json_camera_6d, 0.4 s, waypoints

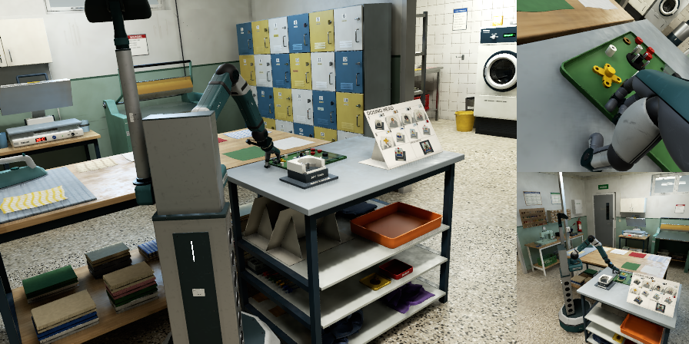R 73 -24 2189, -1 92 38, 70 -27 66, 22, tips 17 22 106, 16 74 108, 6 43 74. Base. Camera 624, -8 -95 -29
{"arm": {"position": [0.073, -0.024, 2.189], "rotation": [-0.716, -0.276, 0.641, 0.698, -0.266, 0.665], "gripper": 0.022, "thumb": [0.017, 0.022, 0.106], "index": [0.016, 0.074, 0.108], "middle": [0.006, 0.043, 0.074]}, "base": [0.000, 0.000, 0.000]}

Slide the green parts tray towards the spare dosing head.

{"arm": {"position": [0.025, -0.011, 2.159], "rotation": [-0.743, -0.266, 0.614, 0.669, -0.273, 0.692], "gripper": 0.021, "thumb": [0.016, 0.022, 0.107], "index": [0.016, 0.070, 0.106], "middle": [0.006, 0.043, 0.075]}, "base": [0.000, 0.000, 0.000]}
